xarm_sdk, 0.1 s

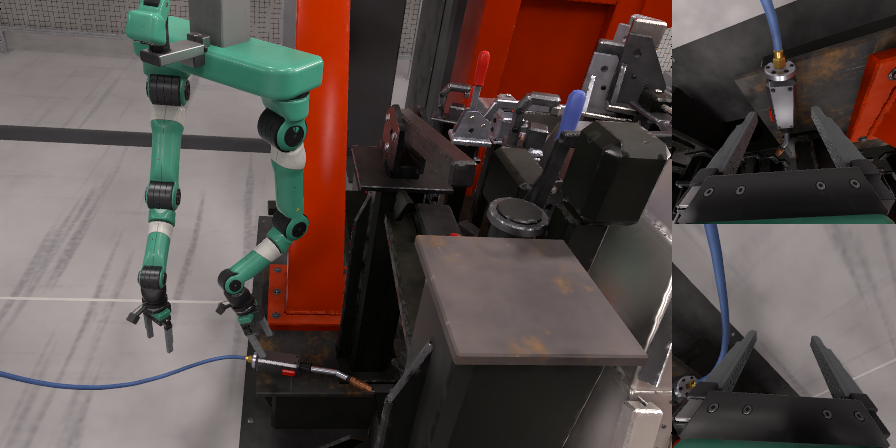R 274 -25 340, 0 0 -100, -9 -100 0, 80. L 104 241 356, -18 38 -91, -91 -42 0, 80. Base. Camera 1055 948 1571, -74 -40 -54, -52 85 9
right.set_servo_cartesian([273.7, -25.1, 340.4, -179.8, -0.2, -5.3])
right.set_gripper_position(850)
left.set_servo_cartesian([104.1, 241.3, 356.4, -180.0, 25.0, -65.2])
left.set_gripper_position(850)
base.move(0.0, 0.0, 0.0)

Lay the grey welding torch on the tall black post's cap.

right.set_servo_cartesian([273.3, -25.3, 340.0, -179.8, -0.2, -5.3])
left.set_servo_cartesian([101.7, 247.9, 342.4, -179.9, 25.0, -65.7])
base.move(-0.2, 0.0, 0.0)
